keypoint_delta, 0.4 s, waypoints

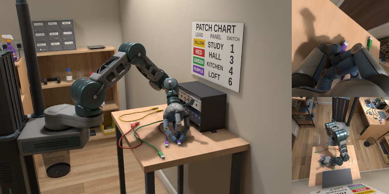R 122 504 1007, 5 64 -77, -100 0 -6, 8, tips 0 -9 160, -15 0 130, 0 18 161, 23 0 97. Base. Camera 1372, -1 30 95, 100 4 0

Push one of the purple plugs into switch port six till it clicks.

R499502499492500499508500500t500492495i497500497m500478488r501500501 B500500500
